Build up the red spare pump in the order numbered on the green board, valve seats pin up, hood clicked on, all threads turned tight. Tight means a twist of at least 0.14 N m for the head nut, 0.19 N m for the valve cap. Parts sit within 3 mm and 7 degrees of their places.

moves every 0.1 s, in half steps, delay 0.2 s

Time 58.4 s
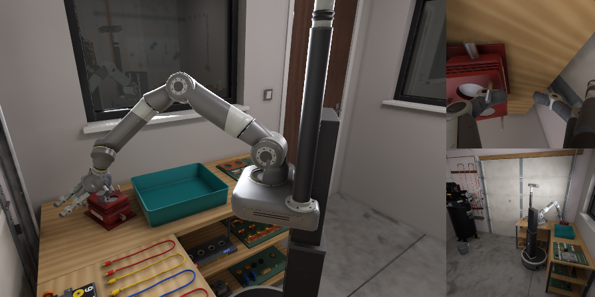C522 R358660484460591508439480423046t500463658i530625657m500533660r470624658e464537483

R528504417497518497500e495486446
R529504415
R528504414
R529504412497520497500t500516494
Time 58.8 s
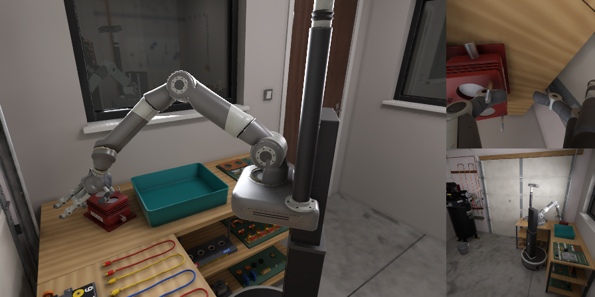C522 R359660481460591507440480422046t500463659i530625657m500533660r470624658e465536483

R531504411t500517494
R532506413
R534506411499518496500
R503494492501500501500m500501500 B500500500
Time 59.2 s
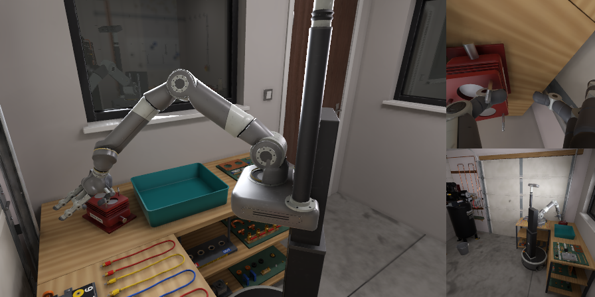C522 R360660478460591507441480422047t500463659i530625657m500533660r470624658e465535481

Rt500517493
hold
R499502490t500498500
R503500489t500495502
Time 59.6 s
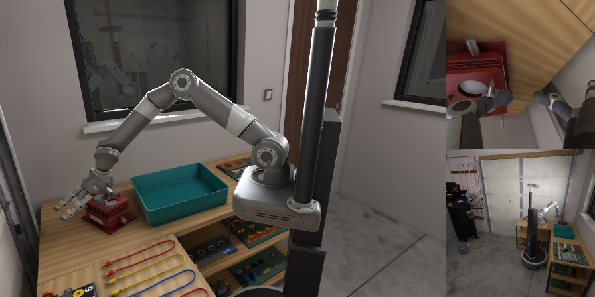C522 R361659478459591505445479419036t500474655i530625657m500533660r470624658e466535484

R503496492t500493502
R500486497t500494502
R497472503t500493502m500501500
R497454503t500494501
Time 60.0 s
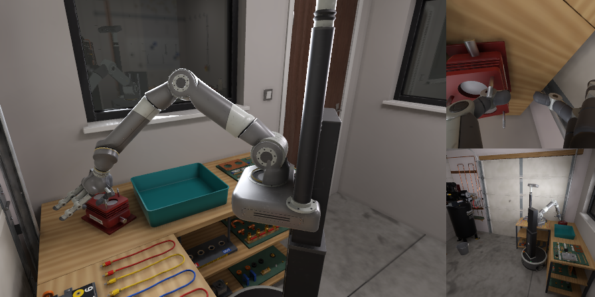C522 R361659478459591506443480421041t500469657i530625657m500534660r470624658e466534483

R499450501t500495502m500502501
R499456501
R500468500t500499501
R499484499
